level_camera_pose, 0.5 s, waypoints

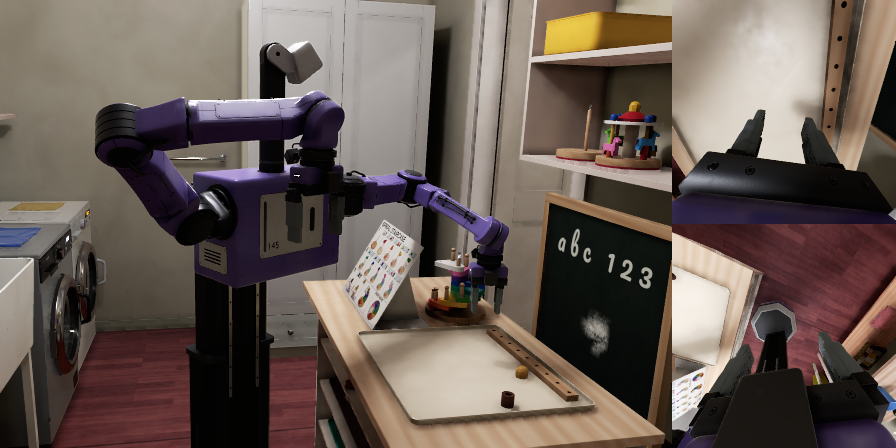R -30 247 1102, 0 100 0, -69 0 -72, 94. L 425 552 1575, 1 100 1, 100 -1 -4, 52. Base. Camera 1505, 1 21 98, 100 -3 0
R493562525500600500431500428094 L606638644501600501600499496052 B500500500

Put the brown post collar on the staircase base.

L607653591501600500600499493052
